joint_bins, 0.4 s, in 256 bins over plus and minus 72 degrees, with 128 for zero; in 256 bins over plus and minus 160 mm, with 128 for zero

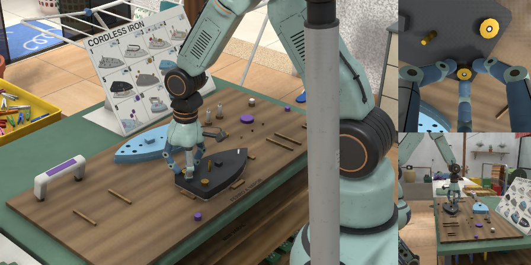R joints -8 21 122 -2 29 -73, 390 57 61, 1 0 -100, 12 99 0, 26, tips 0 -21 146, 19 10 146, -18 10 146. Torso joints 281. Base. Camera -476 990 912, 57 -65 -50, -75 -66 0

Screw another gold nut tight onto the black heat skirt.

128 128 128 127 129 53 46 128 128 128 128 128 128 128 128 128 128 128 128 128
